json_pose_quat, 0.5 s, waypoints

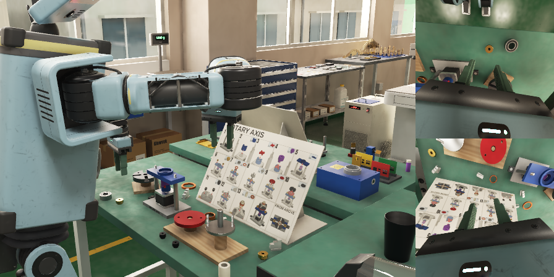R 453 -202 258, 1 0 -100, -42 91 0, 40. L 279 121 130, 0 -1 -100, 17 99 -1, 44. Base. Camera -389 -1135 643, 62 73 -28, 76 -65 -2
{"right": {"position": [0.453, -0.202, 0.258], "rotation": [0.005, -0.214, 0.977, 0.000], "gripper": 0.040}, "left": {"position": [0.279, 0.121, 0.130], "rotation": [0.001, 0.083, 0.996, -0.004], "gripper": 0.044}, "base": [0.000, 0.000, 0.000]}

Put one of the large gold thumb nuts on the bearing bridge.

{"left": {"position": [0.269, 0.133, 0.041], "rotation": [-0.002, 0.005, 1.000, -0.004]}}
